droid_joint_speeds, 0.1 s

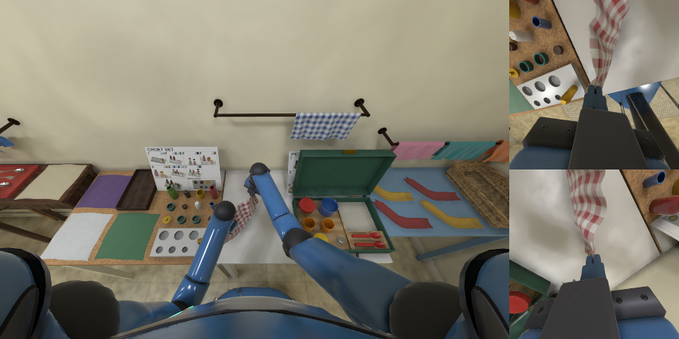R joints -22 28 69 4 -89 -128, 614 12 173, 8 13 -99, 49 86 15, 2. L joints -21 -5 114 -10 -106 -15, 426 135 183, 8 14 -99, -53 -83 -16, 2. Torso joints 821. Base. Head 0 50. Camera 152 0 962, 62 0 -78, 0 -100 0

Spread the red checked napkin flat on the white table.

[0.07, 0.11, -0.08, 0.08, 0.17, 0.16, 0.97, 0.14, 0.11, -0.09, -0.11, 0.11, -0.36, 1.00, 0.000, 0.000, 0.000, 0.00, 0.00, 0.00]
